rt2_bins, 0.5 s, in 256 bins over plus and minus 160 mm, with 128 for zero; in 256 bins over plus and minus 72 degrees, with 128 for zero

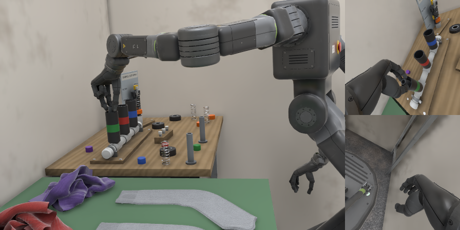R 59 -280 477, 0 0 -100, 100 0 0, 40, tips 15 20 124, 21 74 126, 4 75 125, -12 75 122, -28 77 109. L 524 406 969, 1 2 -100, -96 29 -1, 16, tips 15 -30 125, 24 -61 125, 6 -61 125, -10 -43 56, -22 -41 51. Base. Camera -281 1353 1180, 51 -84 -20, -86 -51 -6

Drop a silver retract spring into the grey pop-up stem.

0 128 128 128 128 128 128 149 128 128 128 128 128 128 128 128 128 128 128 128 128 128 128 127 128 150 127 128 133 153 128 135 128 128 120 128 128 120 128 128 129 132 127 129 131 128 128 128
